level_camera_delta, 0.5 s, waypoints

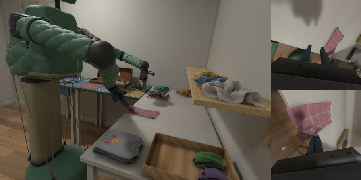R -32 381 993, 68 66 -31, 60 -75 -28, 2. L 107 296 1216, 10 91 -41, -3 -41 -91, 30. Base. Camera 1213, 2 25 97, 100 -8 0

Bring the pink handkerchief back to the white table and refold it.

R504497504500500500498 L500500500 B500500500
